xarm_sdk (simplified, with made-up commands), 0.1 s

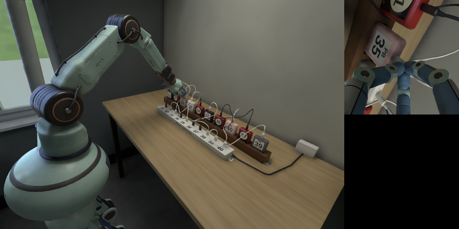R 702 203 136, 69 8 -72, 72 -7 69, 1, tips 0 -4 145, 6 8 148, -8 8 146. Base. Camera -3 -620 556, 53 70 -48, 81 -59 3
arm.set_servo_cartesian([701.9, 202.8, 136.4, 136.2, -5.9, 90.4])
arm.set_gripper_position(9)
arm.move_thumb(0.0, -4.2, 144.9)
arm.move_index(6.1, 8.4, 148.3)
arm.move_middle(-8.0, 8.4, 146.4)
base.move(0.0, 0.0, 0.0)

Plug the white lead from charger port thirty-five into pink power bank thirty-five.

arm.set_servo_cartesian([703.6, 204.1, 125.3, 137.1, -5.8, 90.3])
arm.set_gripper_position(0)
arm.move_thumb(0.0, -2.2, 143.6)
arm.move_index(-3.5, -2.0, 141.9)
arm.move_middle(-1.5, 0.5, 142.4)
base.move(0.0, 0.1, 0.0)
